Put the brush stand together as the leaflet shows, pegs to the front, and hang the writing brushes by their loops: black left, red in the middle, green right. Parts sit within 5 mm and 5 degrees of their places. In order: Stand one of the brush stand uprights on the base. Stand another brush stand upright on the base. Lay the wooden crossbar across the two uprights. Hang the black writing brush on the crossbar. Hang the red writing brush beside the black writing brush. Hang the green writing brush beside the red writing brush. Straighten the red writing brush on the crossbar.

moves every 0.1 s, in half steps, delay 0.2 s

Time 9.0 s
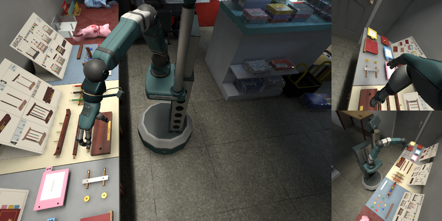C553 R440640324501600500461500408096t515488623i521606624m504606625e481580434

hold
Rm500498500
Ri498500500m500481499
Ri496500500m500456485
Ri495500500m501446462
Rm502461457
Ri498500500m502484470
Rm501496488
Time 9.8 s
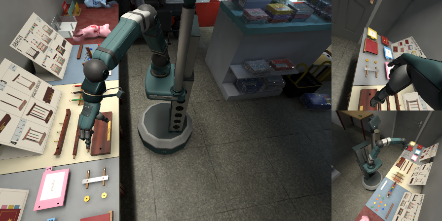C553 R440640324501600500461500408073t515488623i516604624m505548590e481580434

Rm500499494
Rm500500496
R500498500m500500497
R500490500e500492500
R500482500e500482500
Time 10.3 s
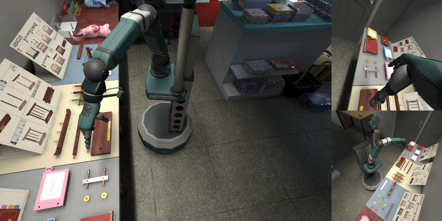C553 R440640324501600500461500408072t515488623i515606624m506544575e481580434

R500472500e500470500
R501466502e500464500
R500456500e500458500
R500450500e500456500
R498444501e500454500
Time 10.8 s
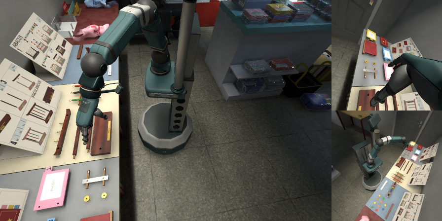C553 R440632324501600500461500408072t515488623i515606624m506544575e481573434

R500448503e501454502
R501454502e500454500
R500458500e500456500
R500456500e500456500
R500454500e500456500
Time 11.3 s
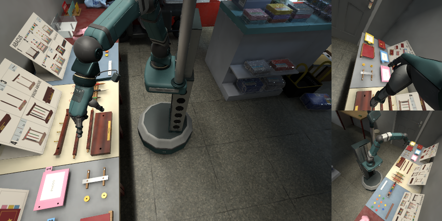C553 R440619324500600500461500408072t515488623i515606624m506544575e482561434

R500456500e500456500
R500456500e500456500
R500458500e500456500
R501456502e500456500
R501456502e500456500
